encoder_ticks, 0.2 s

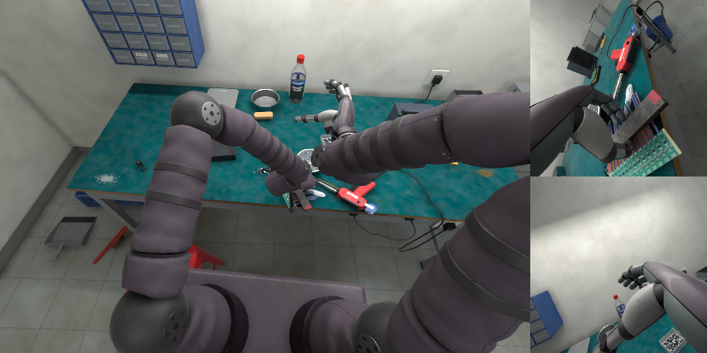R joints -17 18 1 137 12 -61 35, 614 -78 418, 70 64 -32, 71 -60 38, 114, tips 15 -24 137, 21 109 141, 4 109 141, -13 110 136, -28 111 118. L joints -10 65 17 104 28 -25 -95, 567 -82 27, 34 12 -93, -42 90 -4, 36, tips 15 -16 140, 23 -67 140, 6 -66 141, -9 -32 70, -22 -32 62. Torso joints 585. Camera 44 6 868, 56 5 -83, 9 -100 0
1851,2250,2063,3607,2190,1352,2444,114,15,-24,137,21,109,141,4,109,141,-13,110,136,-28,111,118,1932,2786,2236,3228,2370,1760,973,36,15,-16,140,23,-67,140,6,-66,141,-9,-32,70,-22,-32,62,585

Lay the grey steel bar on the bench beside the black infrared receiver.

1851,2250,2063,3607,2190,1352,2444,114,15,-24,137,21,109,141,4,109,141,-13,110,136,-28,111,118,1933,2787,2237,3228,2369,1760,973,32,15,-15,140,23,-63,140,6,-61,141,-9,-32,70,-22,-32,62,585
